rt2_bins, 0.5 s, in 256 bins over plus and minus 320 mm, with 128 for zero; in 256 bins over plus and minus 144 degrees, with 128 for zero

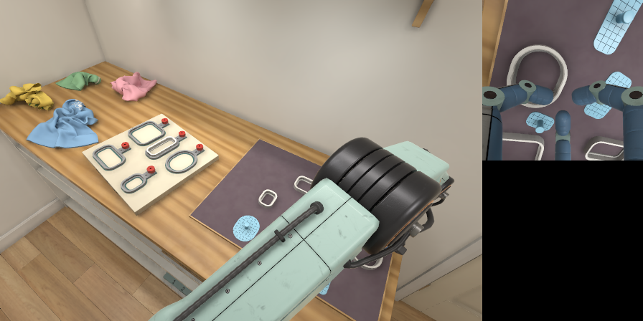R 553 -235 904, -11 9 -99, 13 99 8, 24, tips 0 -20 133, 17 10 132, -17 10 132. Base. Camera 81 -90 1551, 60 34 -72, 53 -85 4

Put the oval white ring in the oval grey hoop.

0 128 103 117 129 129 129 212 128 128 128 128 128 128 128 128 128 128 128 128
